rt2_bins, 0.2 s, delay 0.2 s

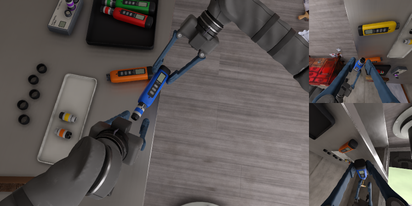R 632 -12 91, -18 74 -64, -73 -54 -42, 34. L 518 113 135, 42 -39 -82, 70 72 2, 34. Camera 326 142 798, 31 -13 -94, -37 -93 1

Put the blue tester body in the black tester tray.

0 141 127 126 124 137 101 255 133 141 123 129 129 157 185
